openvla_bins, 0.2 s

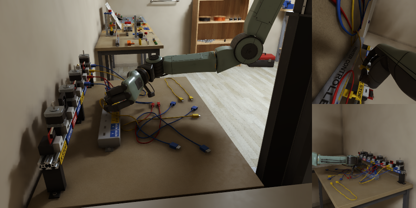R -179 6 837, -91 41 -6, 22 34 -92, 0, tips 21 42 129, 25 69 132, 8 54 76, -14 52 67. Base. Camera 434, -1 -90 -43

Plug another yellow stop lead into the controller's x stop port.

127 132 130 128 127 126 0 128 128 128 128 128 128 128 128 128 128 128 128 128 128 128
